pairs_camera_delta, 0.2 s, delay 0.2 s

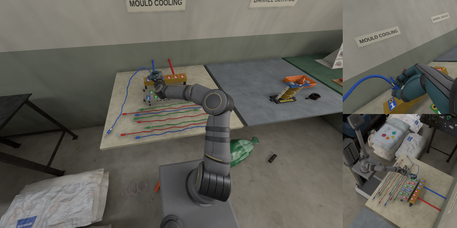R -127 -261 758, -73 -32 60, 61 -70 37, 8, tips 11 27 104, 19 48 106, 6 48 105. Base. Head -9 52. Camera 635, 0 -62 -78

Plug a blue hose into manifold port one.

position x=-39 y=-28 z=+57 rotation rx=+2.1 ry=-8.3 rz=+8.2 grip=-8 thumb thumb_x=+4 thumb_y=+22 thumb_z=-9 index index_x=-2 index_y=-12 index_z=-5 middle middle_x=-1 middle_y=-10 middle_z=-5 | base forward=+0 left=+0 turn_left=+0.0
